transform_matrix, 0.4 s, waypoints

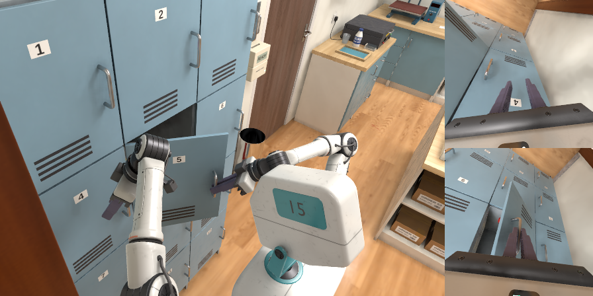R 406 -149 1142, 66 26 -70, -36 93 1, 10. L 502 192 1272, 41 24 -88, -50 87 0, 38. Camera -24 501 1976, 42 -65 -64, -79 -60 9
right matrix: -0.658 -0.363 0.660 0.406 -0.249 0.932 0.265 -0.149 -0.711 0.010 -0.703 1.142; gripper: 0.010
left matrix: -0.762 -0.500 0.412 0.502 -0.441 0.866 0.237 0.192 -0.475 -0.001 -0.880 1.272; gripper: 0.038

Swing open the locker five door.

right matrix: -0.602 -0.500 0.622 0.356 -0.344 0.866 0.364 -0.084 -0.721 0.005 -0.693 1.142; gripper: 0.000
left matrix: -0.762 -0.500 0.412 0.503 -0.441 0.866 0.236 0.194 -0.475 -0.002 -0.880 1.271
